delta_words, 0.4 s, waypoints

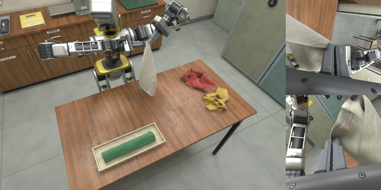R 1 599 900, 93 13 34, 28 34 -90, 2. L 43 547 845, -61 63 -47, -61 -76 -22, 2. Base. Camera 1845, 0 76 65, 100 -1 0

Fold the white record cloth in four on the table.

R left 14 up 37 near 11 tipnear 10 ccw 2 tipleft 7 close 2 L right 0 close 2 B500500500
